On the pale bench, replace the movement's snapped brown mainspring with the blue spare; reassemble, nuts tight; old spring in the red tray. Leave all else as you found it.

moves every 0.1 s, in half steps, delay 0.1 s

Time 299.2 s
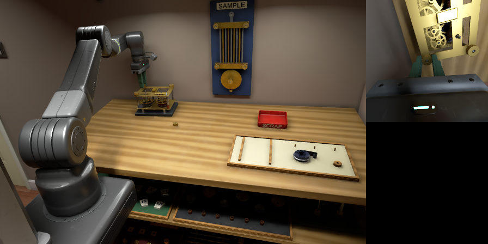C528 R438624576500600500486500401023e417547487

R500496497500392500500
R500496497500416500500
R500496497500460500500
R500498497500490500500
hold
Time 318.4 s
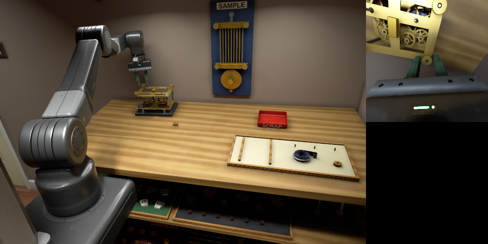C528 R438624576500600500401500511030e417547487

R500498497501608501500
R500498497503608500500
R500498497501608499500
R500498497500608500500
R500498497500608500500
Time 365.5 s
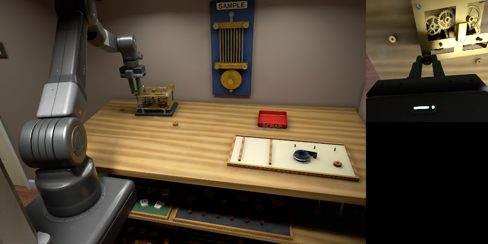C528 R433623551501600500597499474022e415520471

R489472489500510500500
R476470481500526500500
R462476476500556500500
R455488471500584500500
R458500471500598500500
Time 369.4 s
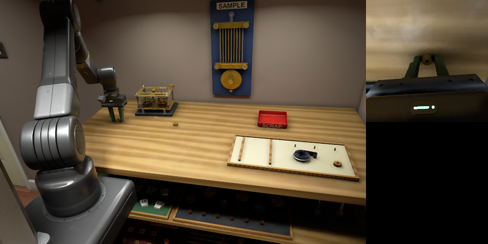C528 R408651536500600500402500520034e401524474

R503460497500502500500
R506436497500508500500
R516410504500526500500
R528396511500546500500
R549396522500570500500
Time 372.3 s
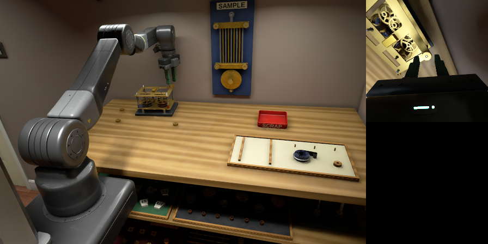C528 R475619568500600500562500579034e437547484

hold
R499508499
R499516499
R499522499
R500520497
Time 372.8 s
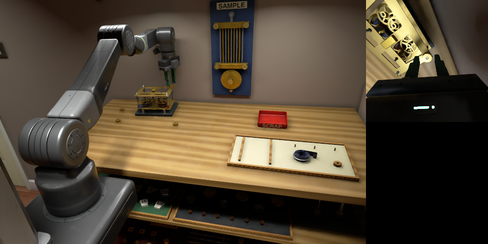C528 R474622568500600500562500579034e437548484

R500514497
R500508497
hold
hold
hold
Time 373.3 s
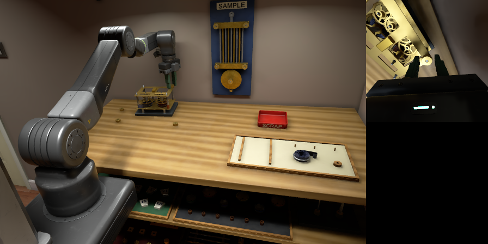C528 R474625568500600500562500579034e437549485

R500498497501500499466
hold
R499498499500500500500
hold
hold
hold
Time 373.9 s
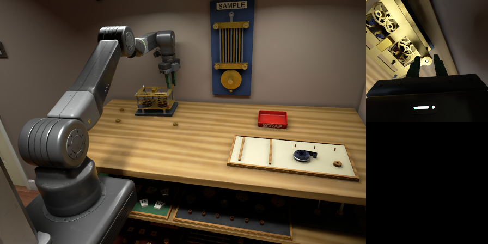C528 R474625568500600500562500579023e437549485

hold
hold
R500498497500476500500
R500498497500432500500
R500498497500400500500
R500498497500392500500
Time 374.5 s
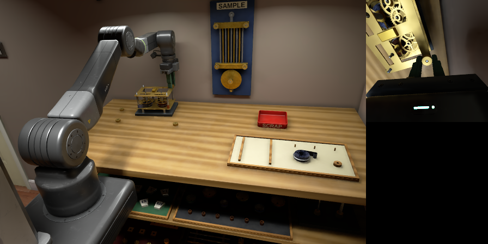C528 R474625568500600500524500597022e437548485

R500498497500390500500
R500498497500390500500
R500498497500390500500
R500498497500390500500
R500498497500390500500
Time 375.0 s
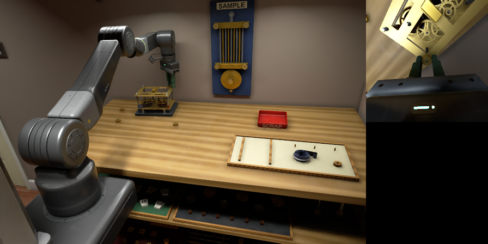C528 R474625568500600500430500571022e437548485

R500498497500388500500
R500498497500388500500
R500498497500390500500
R500498497500390500500
R500498497500390500500
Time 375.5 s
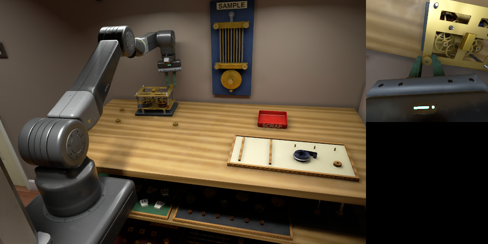C528 R474625568500600500403500476022e437549485

R500498497500390500500
R500498497501390499500
R500498497501390499500
R500498497500388500500
R500498497499388499500
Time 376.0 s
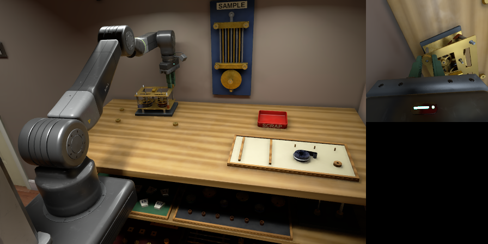C528 R474625568500600500470500405022e437548485

R500498497499390499500
R500498497500414500500
R500498497500458500500
hold
hold
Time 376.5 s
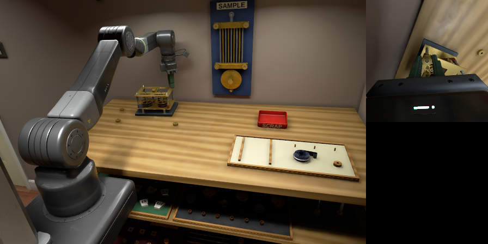C528 R474625568500600500529500404022e437548485

R500498497500500500500
hold
R500498497500500500510
R500498497500500500508
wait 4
R499498499500524500500
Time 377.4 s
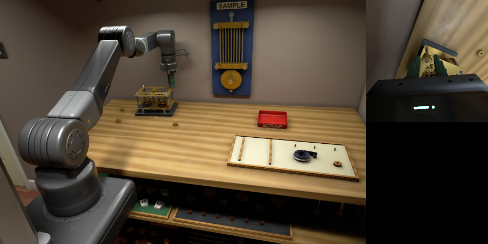C528 R474625568500600500529500404030e437548485

R499498499500566500500
R499498499500598500500
R500498497500608500500
R499498496501608499500
R499498496501610499500
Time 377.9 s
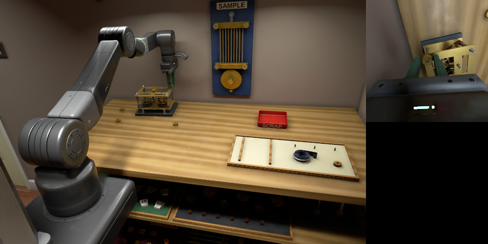C528 R474625568500600500449500414030e437548485

R499498499500610500500
R500498500501608501500
R500500497501608501500
R499498496500610500500
R499498499500610500500
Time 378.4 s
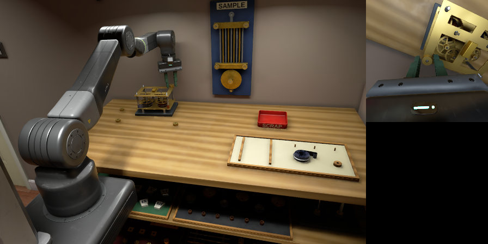C528 R474625568500600500400500498030e437548485

R499498499500608500500
R500498497500608500500
R500498497500610500500
R499500499500610500500
R499500499501608501500
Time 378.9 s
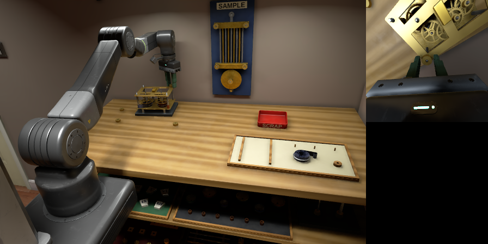C528 R474625568500600500446500584030e437549485

R500498497503608500500
R500496497501610499500
R497498497500584500500
R499498499500542500500
R500498497
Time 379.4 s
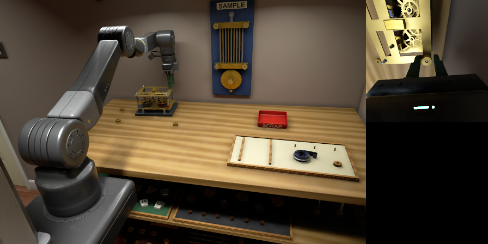C528 R474625568500600500521500598030e437549485

hold
hold
R500498497500498500470
hold
R499498499500500500500
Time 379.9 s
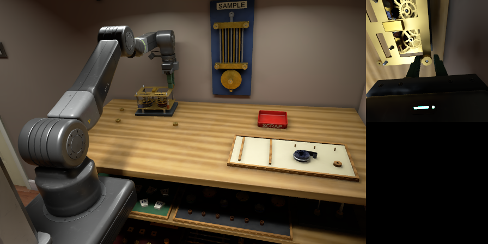C528 R474625568500600500521500598030e437548485

hold
hold
hold
R499498499500476500500
R499498499500432500500
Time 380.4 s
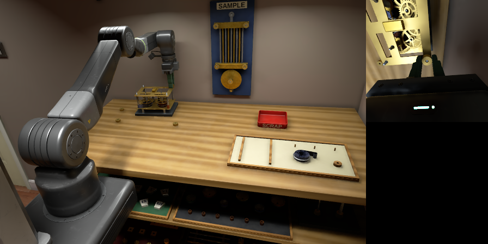C528 R474625568500600500515500599022e437549485

R499498499500402500500
R499498499500392500500
R499498499500390500500
R499498499500390500500
R499498499500390500500
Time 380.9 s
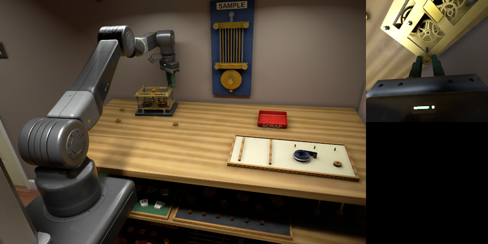C528 R474625568500600500428500569022e437548485

R499498499500390500500
R499498499500390500500
R499498499500388500500
R499498499500388500500
R499498499499390499500
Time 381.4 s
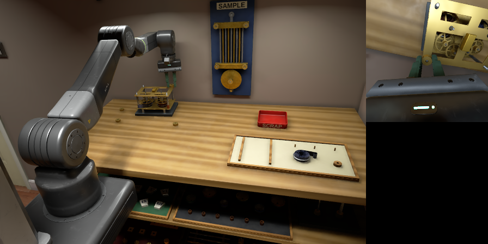C528 R474625568500600500403500475022e437548485

R499498499500390500500
R499498499500390500500
R499498499500390500500
R499498499500392500500
R499498499500392500500
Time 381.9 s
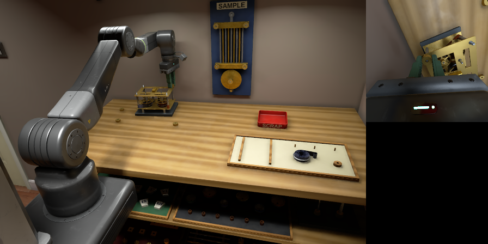C528 R474625568500600500470500405022e437549485

R499498499500390500500
R499498499500414500500
R499498499500458500500
hold
hold
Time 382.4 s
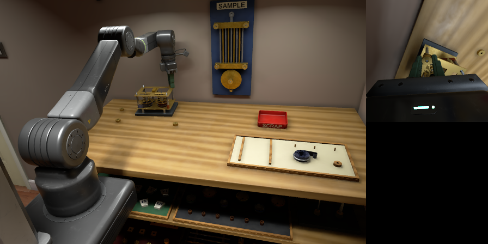C528 R474624568500600500529500404022e437549485

R499498499500500500510
R499498499500500500508
hold
hold
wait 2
R500498497500508500500
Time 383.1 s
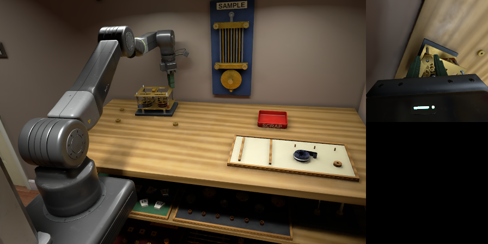C528 R474624568500600500529500404030e437549485

R500498497500546500500
R500500497500586500500
R500500497500606500500
R500498497500608500500
R499498496501608499500
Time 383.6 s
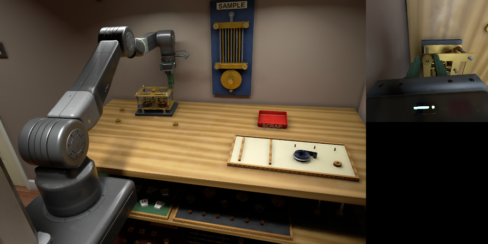C528 R474625568500600500467500406030e437549485

R497498497501610499500
R499498499500610500500
R501498499501608501500
R500498497501608501500
R499496496500610500500
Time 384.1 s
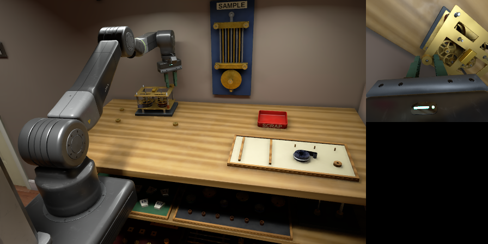C528 R474625568500600500403500477030e437548485

R499498499500610500500
R499500499500608500500
R500500497500608500500
R500498497500610500500
R500498497500610500500
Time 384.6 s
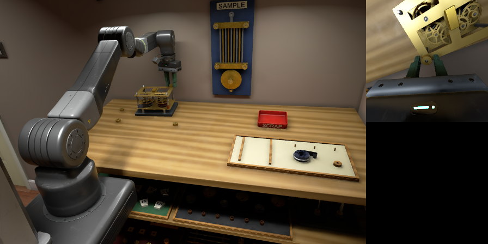C528 R474625568500600500429500571030e437549485

R500498497501608499500
R499498499501608499500
R497496497501602501500
R500498497501564501500
R500498497500524500500
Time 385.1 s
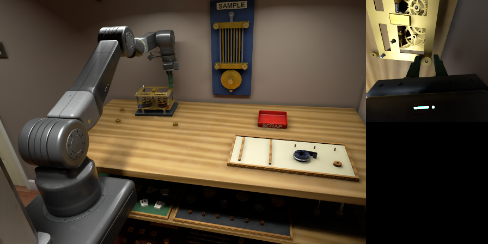C528 R474624568500600500517500599030e437548485

hold
hold
R500498497500498500470
hold
hold
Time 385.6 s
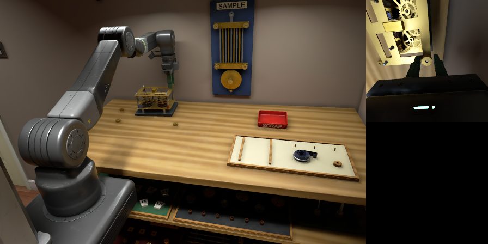C528 R474624568500600500521500598030e437549485

hold
hold
hold
R499498499501494499500
R499498499501456499500
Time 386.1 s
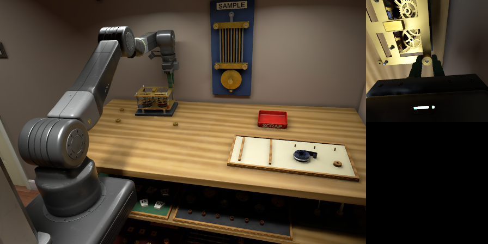C528 R474625568500600500520500598022e437549485

R499498499500414500500
R499498499500394500500
R499498499500392500500
R499498499500392500500
R499498499500392500500
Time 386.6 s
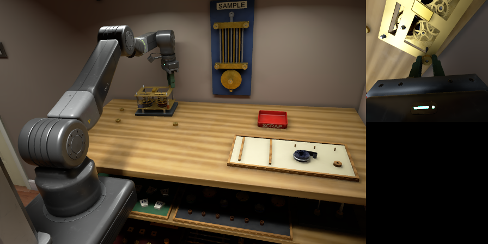C528 R474624568501600500442500582022e437548484

R499498499500390500500
R499498499500390500500
R499498499499390499500
R499498499499392499500
R499498499500392500500
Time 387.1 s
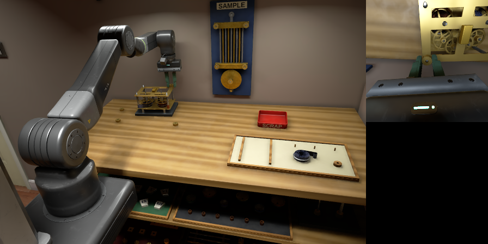C528 R474624568500600500400500494022e437548485

R499498499500390500500
R499498499500390500500
R499498499500392500500
R499498499500392500500
R499498499500390500500
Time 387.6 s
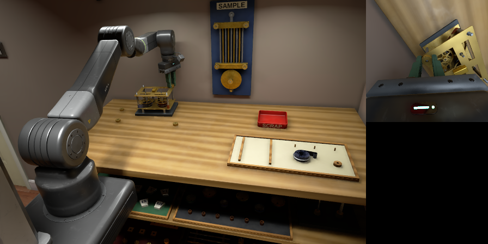C528 R474624568500600500452500412022e437548485

R499498499500390500500
R499498499500398500500
R499498499500436500500
R499498499500476500500
hold
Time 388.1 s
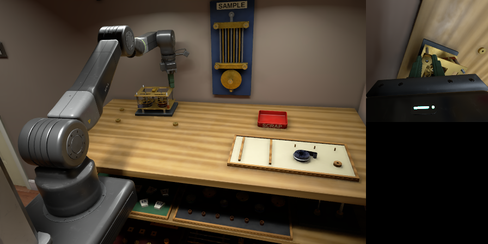C528 R474624568500600500529500404022e437548485

hold
R499498499500502500510
R499498499500502500508
hold
hold
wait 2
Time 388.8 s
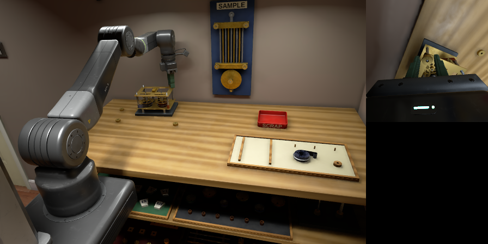C528 R474624569500600500529500404030e437548485

R500498497500508500500
R500498497500544500500
R500500497500586500500
R500500497500606500500
R500498497500608500500
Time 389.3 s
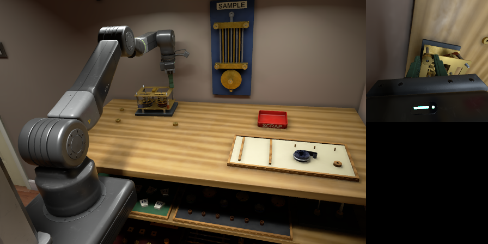C528 R474625568500600500487500401030e437549485

R499498496500608500500
R497498497500610500500
R499498499500610500500
R500498497500608500500
R500498497501608499500
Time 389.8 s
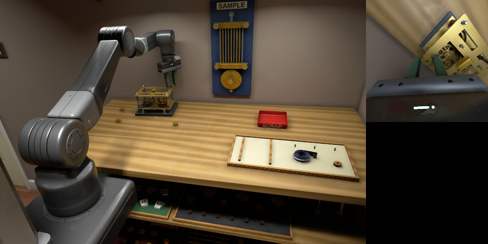C528 R474624568500600500409500459030e437549485

R500498497501610499500
R499498499501610501500
R500498497501608501500
R500498497500608500500
R499498499500608500500
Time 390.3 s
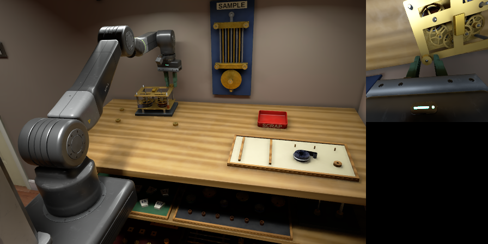C528 R474624568500600500417500555030e437548485

R499498499500610500500
R499498496500610500500
R500498497500608500500
R500498497503600500500
R500500497501564499500
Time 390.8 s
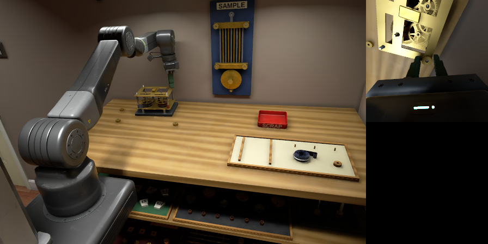C528 R474624568500600500502500600030e437548485

R499498499500524500500
R499498499
hold
R500498497500500500470
hold
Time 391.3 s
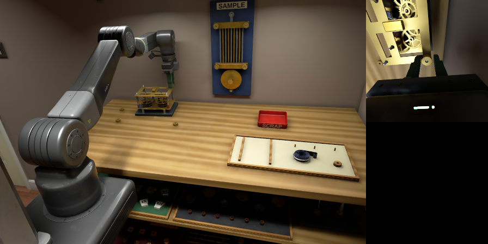C528 R474624568500600500521500598030e437549485

hold
R499498499
R499498499500492500500
R499498499500454500500
R499498499500414500500
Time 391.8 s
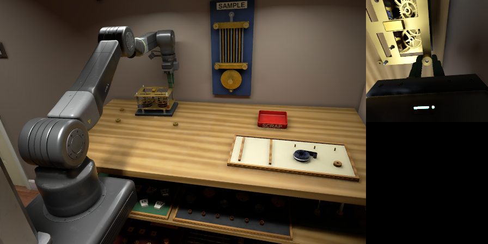C528 R474624568500600500515500599022e437549485

R499498499500396500500
R499498499500392500500
R499498499500390500500
R499498499500390500500
R499498499500390500500
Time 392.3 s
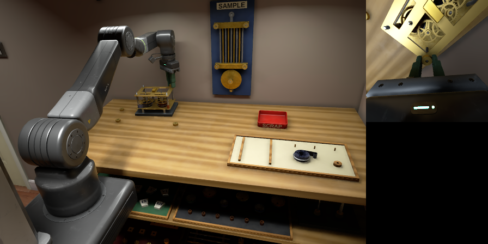C528 R474624568501600500427500569022e437548485

R499498499500390500500
R499498499500390500500
R499498499500392500500
R499498499500392500500
R499498499500390500500
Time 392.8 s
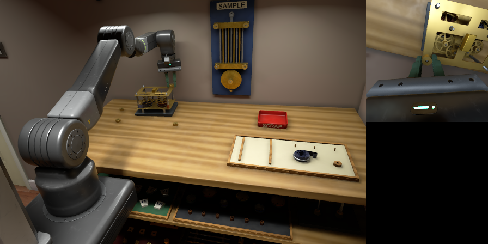C528 R474624568500600500403500475022e437548485

R499498499500390500500
R499498499500392500500
R499498499500392500500
R499498499500390500500
R499498499500390500500
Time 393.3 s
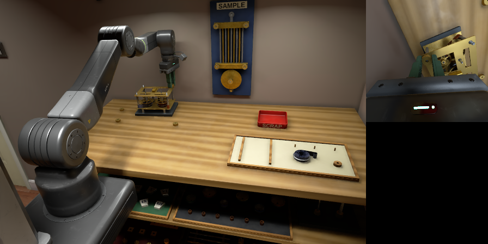C528 R474624568500600500470500405022e437548485

R499498499500398500500
R499498499500436500500
R499498499500476500500
hold
hold
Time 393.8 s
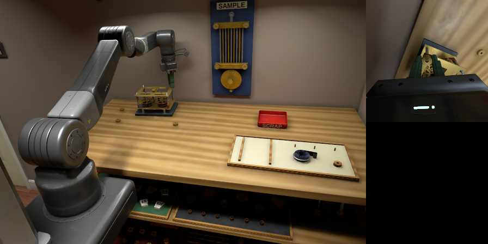C528 R474624568500600500529500404022e437548485

R499498499500502500510
R499498499500502500508
hold
hold
R500498497500508500500
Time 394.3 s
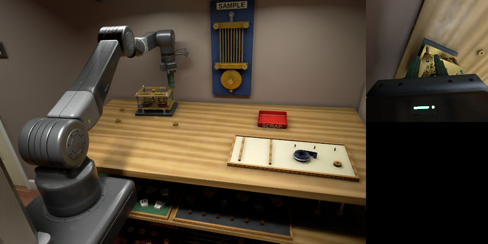C528 R474624569500600500529500404030e437549485

R500498497500544500500
R500498497500586500500
R500498497500606500500
R499498496500608500500
R499498496500608500500
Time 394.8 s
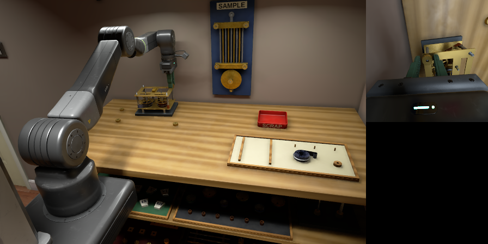C528 R474624568500600500458500409030e437548485

R499498499500610500500
R499498499500610500500
R500500497500608500500
R500498497501608499500
R500498497501610499500
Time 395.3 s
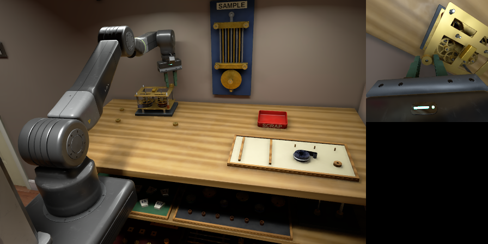C528 R474624568500600500401500488030e437548485

R499498499500610500500
R500498497501608501500
R500498497501608501500
R500498497500610500500
R499498499500610500500
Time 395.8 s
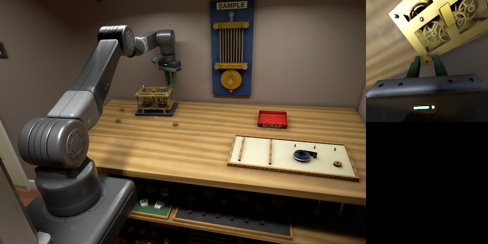C528 R474624568500600500437500578030e437549485

R499500499500608500500
R499498496500608500500
R499498496500602500500
R499498499501564499500
R499498499501524499500
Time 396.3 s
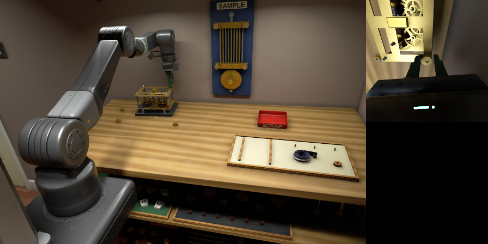C528 R474624568501600500519500598030e437549485

R500498497
hold
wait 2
R499498499501500501470
hold
hold
